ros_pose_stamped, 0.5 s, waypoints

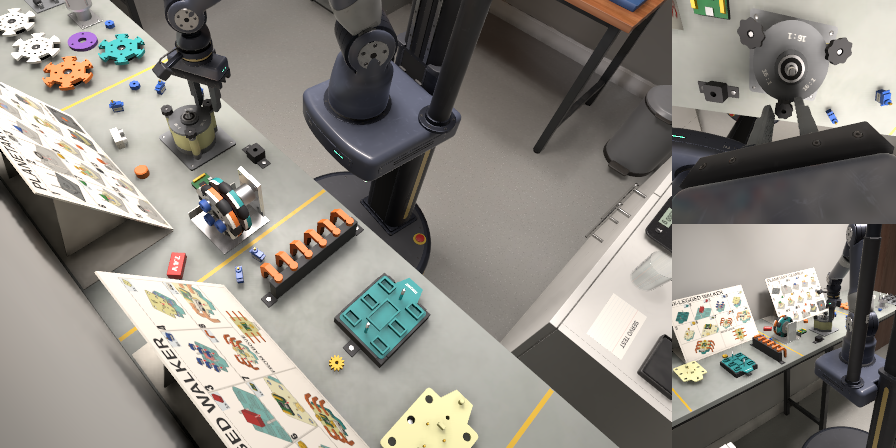R 380 -129 959, 0 0 -100, 57 -82 0, 32. Base. Camera 627 627 1669, -35 -41 -84, -81 58 6
pose: {position: {x: 0.3804, y: -0.1294, z: 0.9590}, orientation: {x: 0.954, y: 0.300, z: -0.003, w: 0.001}}
gripper: {position: 0.0316}
base: {forward: 0.0000, left: 0.0000, turn_left: 0.000}

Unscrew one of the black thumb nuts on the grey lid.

pose: {position: {x: 0.3805, y: -0.1294, z: 0.9594}, orientation: {x: 0.977, y: -0.214, z: -0.001, w: 0.004}}
base: {forward: 0.0000, left: -0.0001, turn_left: 0.000}
